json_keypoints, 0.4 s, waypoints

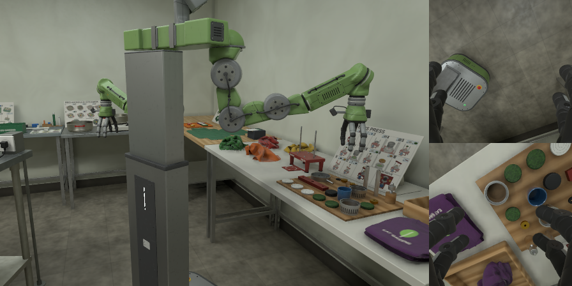R 359 -577 274, 0 0 -100, 80 60 0, 79, tips 18 -48 147, 18 48 147, -18 48 147, -18 -48 147. L 0 617 202, 0 0 -100, 81 59 0, 126, tips 18 74 147, 18 -74 147, -18 -74 147, -18 74 147. Base. Camera -826 -1004 530, 70 68 -22, 70 -72 1
{"right": {"points": [359.4, -577.4, 394.1, 319.8, -607.3, 274.1, 399.1, -547.2, 274.2], "thumb": [18.4, -47.9, 146.8], "index": [18.4, 47.5, 146.6], "middle": [-18.4, 47.5, 146.6], "ring": [-18.4, -47.5, 146.6]}, "left": {"points": [-1.0, 617.2, 322.3, 58.3, 660.6, 202.6, -59.3, 574.0, 202.0], "thumb": [18.4, 74.0, 146.6], "index": [18.4, -74.1, 146.5], "middle": [-18.4, -74.1, 146.5], "ring": [-18.4, 74.1, 146.5]}, "base": [0.0, 0.0, 0.000]}

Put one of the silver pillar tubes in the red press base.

{"right": {"points": [365.9, -576.6, 392.0, 325.8, -606.6, 272.1, 405.4, -546.3, 272.0], "thumb": [18.4, -47.9, 146.9], "index": [18.4, 48.1, 147.0], "middle": [-18.4, 48.1, 147.0], "ring": [-18.4, -48.1, 147.0]}, "left": {"points": [5.4, 617.5, 321.9, 64.0, 660.9, 201.9, -53.6, 574.3, 202.0]}, "base": [78.3, -0.4, 0.036]}
